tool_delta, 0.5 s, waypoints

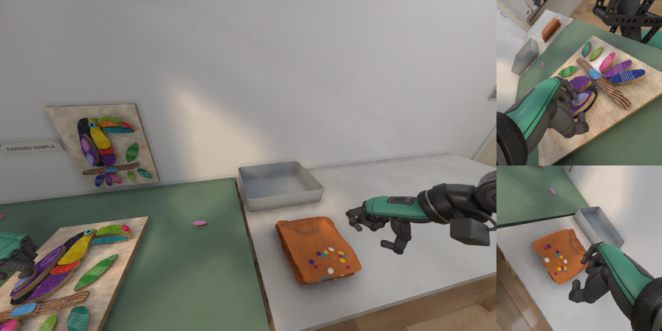R 283 339 257, 0 100 0, -61 0 79, 23, tips 17 21 107, 16 73 107, 6 43 74, -10 41 66, -21 39 59. L -576 438 224, 0 100 0, -100 0 -8, 16, tips 17 -25 106, 17 -69 108, 7 -43 74, -10 -40 66, -21 -39 59. Base. Camera 1288, 0 48 88, 100 1 0

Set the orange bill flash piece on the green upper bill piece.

R500500500500500500501t500500500i500500500m500500499r500500500l500500500 L494575475497492428501t500501500i500500499m500500501r500500500l500500500 B500500500
